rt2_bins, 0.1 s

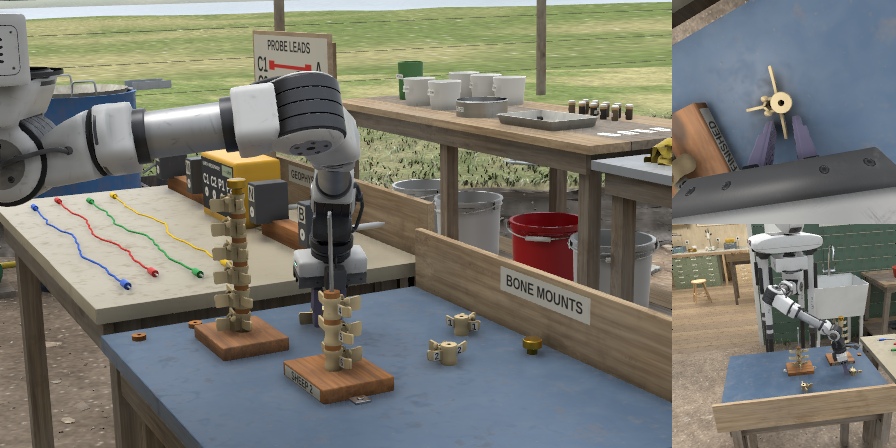R 763 138 23, 8 27 -96, 95 -30 0, 24. Base. Camera -126 -1349 546, 51 83 -21, 85 -53 -3

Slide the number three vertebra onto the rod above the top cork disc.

0 128 128 127 128 128 128 199 128 128 128
